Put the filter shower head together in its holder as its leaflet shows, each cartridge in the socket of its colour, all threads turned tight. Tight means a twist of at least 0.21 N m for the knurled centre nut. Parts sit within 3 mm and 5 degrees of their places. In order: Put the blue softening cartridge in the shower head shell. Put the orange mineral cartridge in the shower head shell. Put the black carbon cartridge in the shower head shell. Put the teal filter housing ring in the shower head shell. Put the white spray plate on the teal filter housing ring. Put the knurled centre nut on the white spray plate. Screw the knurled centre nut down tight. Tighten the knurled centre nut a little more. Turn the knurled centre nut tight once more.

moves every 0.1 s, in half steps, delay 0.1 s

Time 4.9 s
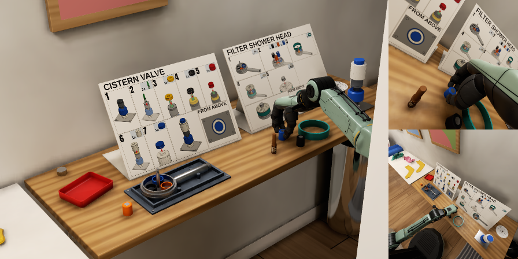C528 R565717661493599516460483590018t519537648i531574650m508574649r487548575e617674547

R482440493498496500500r500501497
R461434485496490501500
R440438472496484499500t503520494r500501497
R426444462496480499500
R419452458496476501500r500501497
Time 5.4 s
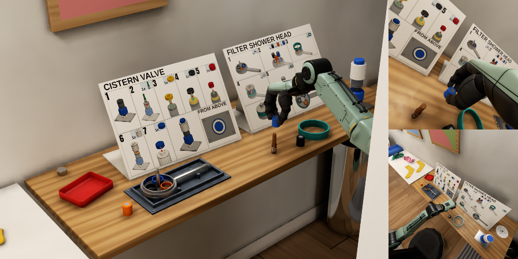C528 R553699655492599513450485585018t519537649i532573650m508573649r487550570e614674552

R416460452496476501500
R416466448498476500500
R415470446498474500500r500501499
R415474446498474502500
R415474444498476502500
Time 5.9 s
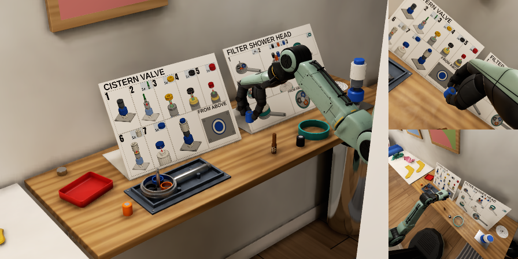C528 R532690643490599510433486573018t519537649i532573650m508573649r486551568e608673556

R414476442498476500500
R416478442498476500500
R416480442498476502500
R416480442498474502500
R416482442500476502500
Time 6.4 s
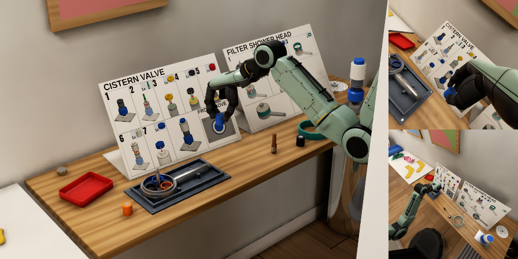C528 R506683625488599506417486554018t519537649i532573650m508573649r486551568e598670559

R416484442500476502500
R416488440498476500500
R418490438498476500500
R418498438498478502500
R418508441500478502500
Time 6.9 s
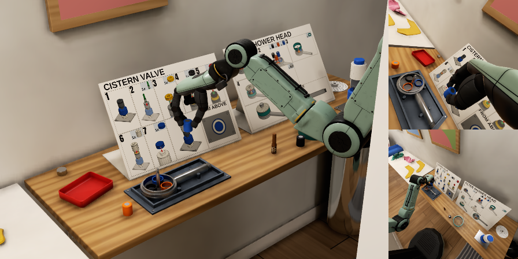C528 R484680609487599503407487536018t519537649i532573650m508573649r486551568e586666561

R423524445500478502500
R432542449498482502500
R453562464498488502500
R474570480500492502500
R490568492
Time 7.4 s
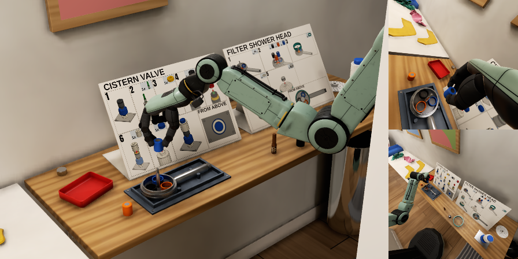C528 R466694596487599501403487519018t520537649i532573650m508573649r486551568e579664559

R500558500
R503546504
R503534504
R502520502t504520494
hold
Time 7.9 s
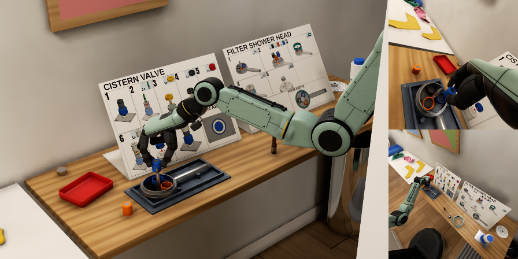C528 R466705596486599501403486519018t520536649i532573650m508573649r486551568e581665558

hold
hold
hold
R500502500
R502506498
R501508494
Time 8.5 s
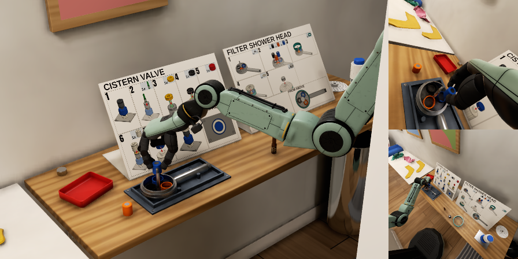C528 R466705596486599501403486519018t520536649i532573650m508573649r486551568e582665558

R501508494
R501508496
R501510496
R501510496
R500508498
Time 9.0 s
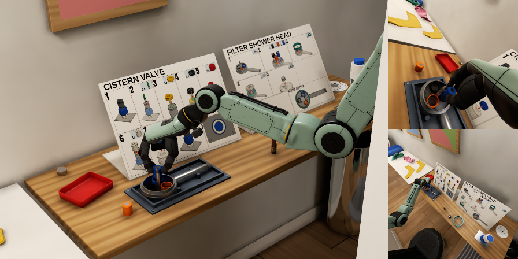C528 R466708594486599501403486519018t520536649i532573650m508573649r486551568e582666557

R500506498
R500506498
R500506500
R500506500
R500506500
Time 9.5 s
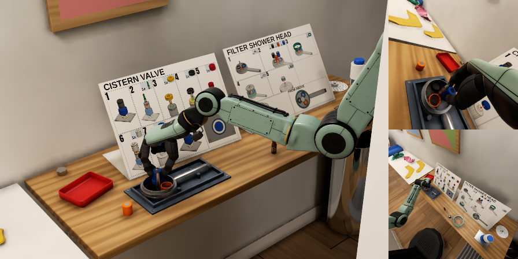C528 R466710594486599501403486519018t520536649i532573650m508573649r486551568e583666557

R502508500
R502506500
R500506500
R500506500
R500506500
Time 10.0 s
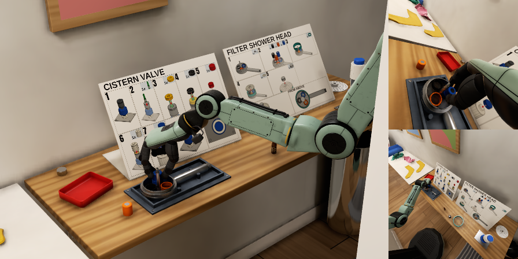C528 R466712594486599501403486519018t520536649i532573650m508573649r486551568e583666557

R500506500
R500508500
R500510500
R500500500
hold
